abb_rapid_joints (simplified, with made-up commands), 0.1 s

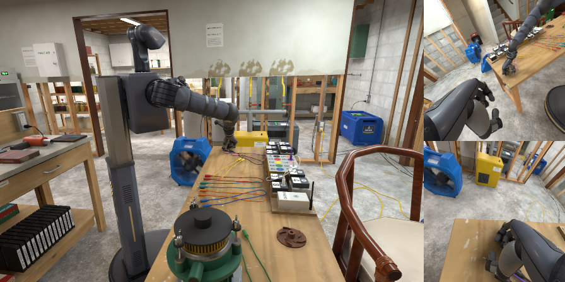R joints 71 6 -104 61 71 -38 50, 581 80 0, -27 18 -94, 91 36 -19, 11, tips 18 28 107, 17 66 108, 6 44 74, -10 40 66, -21 39 60. L joints 67 73 -57 82 117 -82 -38, 499 401 271, -21 -17 -96, -64 77 0, 8, tips 17 -31 106, 18 -63 108, 6 -43 74, -10 -41 66, -22 -39 59. Torso joints 737. Base. Camera -283 -1159 532, 50 82 -30, 85 -53 -3
T_ROB_R: MoveAbsJ [71.0,6.3,-104.3,61.0,71.4,-38.2,49.7], v10, fine, tool0;
T_ROB_R: g_MoveTo 11.4;
T_ROB_R: Set_thumb [17.9,28.2,106.7];
T_ROB_R: Set_index [17.4,65.5,108.0];
T_ROB_R: Set_middle [6.2,43.6,74.3];
T_ROB_R: Set_ring [-10.1,40.5,66.3];
T_ROB_R: Set_little [-21.4,38.9,59.9];
T_ROB_L: MoveAbsJ [67.3,73.1,-57.0,81.7,117.3,-81.8,-38.0], v10, fine, tool0;
T_ROB_L: g_MoveTo 7.7;
T_ROB_L: Set_thumb [17.2,-30.7,106.2];
T_ROB_L: Set_index [17.9,-63.5,108.0];
T_ROB_L: Set_middle [6.4,-43.2,74.1];
T_ROB_L: Set_ring [-9.7,-40.6,65.7];
T_ROB_L: Set_little [-21.5,-39.4,59.4];
Set_torso [737.2];
Set_base [0.0,0.0,0.0];

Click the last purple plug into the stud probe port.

T_ROB_R: MoveAbsJ [71.3,7.0,-104.4,62.6,70.4,-38.4,51.1], v80, fine, tool0;
T_ROB_R: g_MoveTo 12.4;
T_ROB_R: Set_thumb [17.8,28.0,107.1];
T_ROB_R: Set_index [17.4,65.6,108.6];
T_ROB_R: Set_ring [-10.1,40.8,66.2];
T_ROB_R: Set_little [-21.1,38.7,60.2];
T_ROB_L: MoveAbsJ [67.3,73.1,-57.0,81.7,117.2,-81.8,-38.0], v10, fine, tool0;
T_ROB_L: g_MoveTo 8.1;
T_ROB_L: Set_thumb [16.9,-30.4,106.3];
T_ROB_L: Set_index [17.4,-63.6,107.5];
T_ROB_L: Set_middle [6.6,-43.1,73.6];
T_ROB_L: Set_ring [-9.7,-40.6,65.8];
T_ROB_L: Set_little [-21.0,-39.5,58.8];
